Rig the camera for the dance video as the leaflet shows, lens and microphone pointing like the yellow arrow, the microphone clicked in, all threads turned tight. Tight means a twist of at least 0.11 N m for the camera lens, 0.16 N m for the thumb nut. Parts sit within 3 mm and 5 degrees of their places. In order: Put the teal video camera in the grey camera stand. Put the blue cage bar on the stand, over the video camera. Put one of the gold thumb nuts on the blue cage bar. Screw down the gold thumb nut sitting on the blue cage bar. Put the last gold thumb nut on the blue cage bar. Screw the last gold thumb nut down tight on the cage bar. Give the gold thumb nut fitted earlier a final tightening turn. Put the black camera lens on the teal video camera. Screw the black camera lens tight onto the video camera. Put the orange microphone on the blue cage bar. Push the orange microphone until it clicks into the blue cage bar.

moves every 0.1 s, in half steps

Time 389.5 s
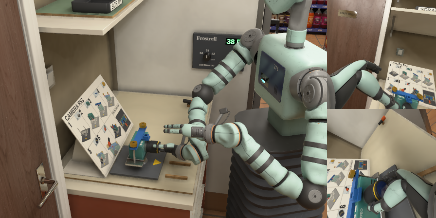C528 R490712561402500520516563576057t513504605i518574605m504574605e539671597 L511664518458544579590525535081t513510603i518411604m503411605e607688462

R502496504
hold
hold
R503498503497500500500t500502500i500498500m500497500
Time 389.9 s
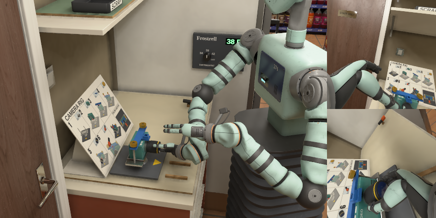C528 R490712561402500520516563576057t513504605i518574605m504574605e539671597 L511664518458544579590525535081t513510603i518411604m503411605e607687462

R503498503496500502500t500508500i500492500m500492500
R500498503493500502500t500504500i500496500m500494500
R500498503486500501500t500506500i500496500m500498500
R502498501457500509500t501513498i500492499m500496499e476484532
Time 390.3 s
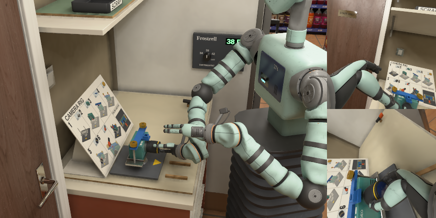C528 R490712561402500520515568572047t513509605i518569606m504569605e538670599 L511664518458544579590525535081t513510603i518411604m503411605e607687462

R502498501424500518500t501522496i499487498m500494498
R502498504410500519500t502521496i499487498m500493498
R502496504405500518500t504522496i499485498m500491499
R502498501405500518500t506522496
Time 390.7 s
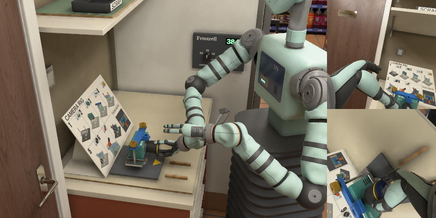C528 R490712561402500521503599516042t506513604i519567605m504568605e532666614 L511664518458544579590525535081t513510603i518411604m503411605e607688462

R502498501407500519500t511522496
R502496504405500521500t515521496
R503496505405500521500t519520496i497485497e510498573
R502498510405498521500t522519497i497484497
